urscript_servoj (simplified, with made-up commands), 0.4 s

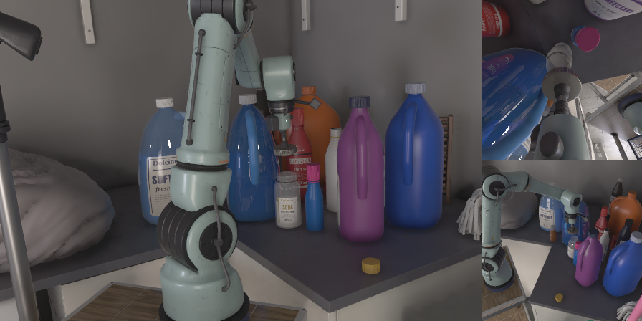R joints 32 11 40 112 -9 55 -122, 727 -96 225, 9 0 -100, -71 -70 -6, 0. Camera -470 -450 496, 90 36 -23, 36 -93 -7
servoj([0.5559, 0.1834, 0.7059, 1.9590, -0.1613, 0.9609, -2.1264])
rq_move(255)

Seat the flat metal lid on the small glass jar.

servoj([0.5287, 0.2811, 0.7095, 1.8930, -0.2034, 1.0401, -2.1359])
